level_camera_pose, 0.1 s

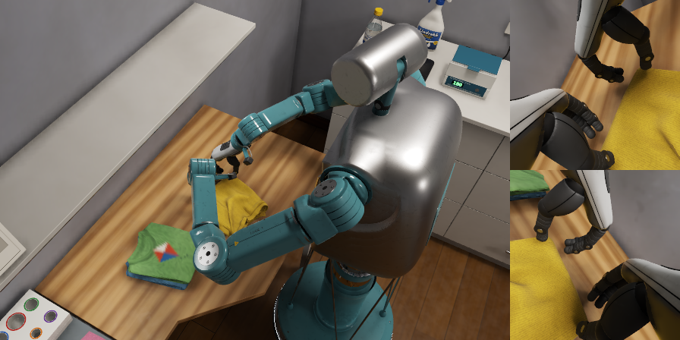R -43 1218 1011, 14 99 -3, -96 15 23, 31, tips 14 24 124, 21 70 125, 4 70 125. L -120 1219 919, 5 99 -13, 39 -14 -91, 31, tips 15 -24 125, 21 -70 126, 4 -70 125. Base. Camera 1272, 3 76 64, 100 -4 0
R489804503514599497404515523031t500500500i500500500m500500500 L470805480505599487539486409031t500500500i500500500m500500500 B500500500

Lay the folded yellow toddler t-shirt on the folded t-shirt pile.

R487805502515599497404515523031t500501500 L468805480506599486536484408031t499500500i500501500
